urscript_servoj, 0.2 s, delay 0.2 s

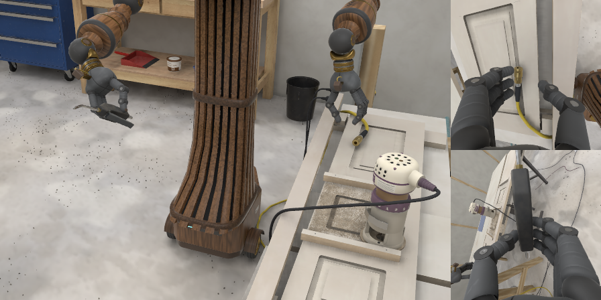R joints 42 -6 40 54 -53 65, 778 6 1025, 48 73 -49, 31 -66 -69, 17, tips 0 -18 144, 23 17 146, 0 17 146, -23 17 146. L joints -23 62 101 -137 68 -85, 388 575 946, 14 22 -96, -16 -96 -24, 41, tips 0 31 145, 23 -29 147, 0 -29 146, -23 -29 147. Torso joints 944. Camera 1917 706 1611, -84 -29 -47, -34 94 3
servoj([0.7409, -0.1129, 0.6949, 0.9434, -0.9290, 1.1387]) # right
rq_move(220) # right
set_thumb([0.000, -0.018, 0.144]) # right
set_index([0.023, 0.017, 0.146]) # right
set_middle([0.000, 0.017, 0.146]) # right
set_ring([-0.023, 0.017, 0.146]) # right
servoj([-0.3928, 1.0751, 1.7583, -2.3910, 1.1813, -1.4857]) # left
rq_move(171) # left
set_thumb([0.000, 0.031, 0.145]) # left
set_index([0.023, -0.029, 0.147]) # left
set_middle([0.000, -0.029, 0.146]) # left
set_ring([-0.023, -0.029, 0.147]) # left
set_torso([0.944])

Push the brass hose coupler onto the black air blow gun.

servoj([0.7375, -0.1127, 0.7021, 0.9420, -0.9304, 1.1406]) # right
rq_move(249) # right
set_thumb([0.000, 0.015, 0.125]) # right
set_index([0.023, -0.003, 0.137]) # right
set_middle([0.000, -0.004, 0.138]) # right
set_ring([-0.023, -0.004, 0.138]) # right
servoj([-0.4536, 1.1547, 1.6185, -2.1760, 1.0443, -1.6202]) # left
set_middle([0.000, -0.028, 0.147]) # left
